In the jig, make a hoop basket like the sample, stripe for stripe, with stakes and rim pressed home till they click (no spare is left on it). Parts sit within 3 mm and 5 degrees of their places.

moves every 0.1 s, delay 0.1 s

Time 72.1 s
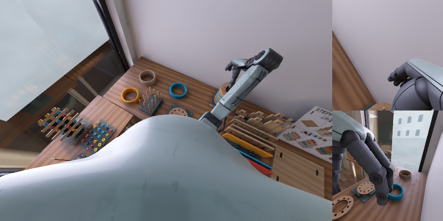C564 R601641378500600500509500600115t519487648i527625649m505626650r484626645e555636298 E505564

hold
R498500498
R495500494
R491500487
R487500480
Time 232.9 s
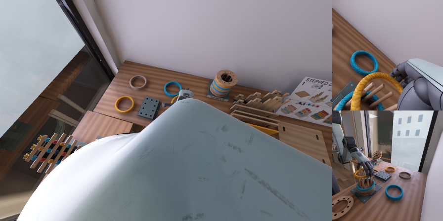C564 R530669345508600503524495597115t519470637i528634644m505635644r484629643e496664249 E443564

hold
R500507501499500499500
R500513501
R499514500
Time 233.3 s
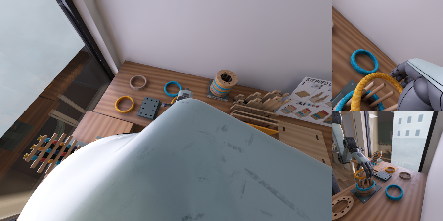C564 R530672345509600502524496597115t519470637i528634644m505635644r484629643e495664248 E443564

R499512500t501500500i499498501m500499501
R500515500
R500520500
R500521500
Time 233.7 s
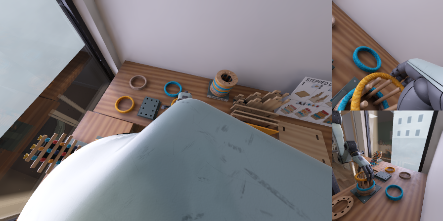C564 R530679345509600502524496597115t520470637i527634644m505634645r484629643e494664244 E443564

R500519500
R500512500
hold
hold
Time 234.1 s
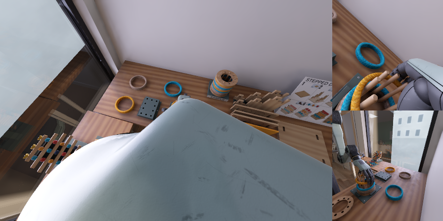C564 R530684345509600502524496597115t520470637i527634644m505634645r484629643e493664241 E443564

hold
Ri500499501
R500499500i500501500
Rt500499500m500501500r500501500
Rt500498499i500500499m500501499r500501499
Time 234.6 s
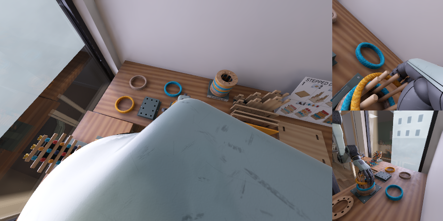C564 R530684345509600502524496597115t520470637i527636644m505634645r484630643e493664241 E443564

Rt500498499i500501499m500502499r500502499
Rt500498498i500502498m500502498r500502498
Rt500495496i500506495m500506495r500507496
Rt501493493i500511491m500512491r500512492
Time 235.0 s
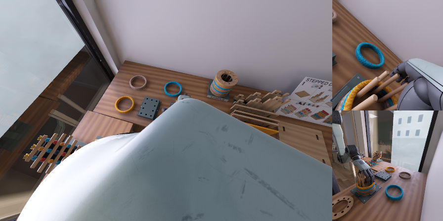C564 R530684345509600502524496597115t518467636i527638642m505637642r484633641e493664241 E443564

Rt502495494r500510493
Rt500500498r500509493
Rt500502502r500507494
Rt500502503
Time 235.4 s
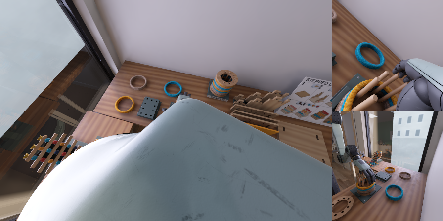C564 R530684345509600502524496597115t520462631i528647634m505648635r484645632e493664241 E443564

Rt500501503
R500499500
R500496500
R500492500
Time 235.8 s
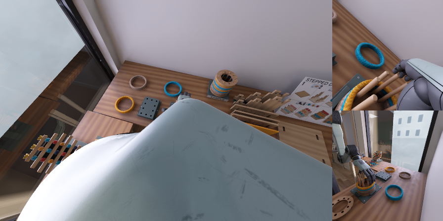C564 R530683345509600502524496597115t520464634i528647634m505648635r484648630e493664241 E443564

R500485500
R500476500
R500473500
R500476500
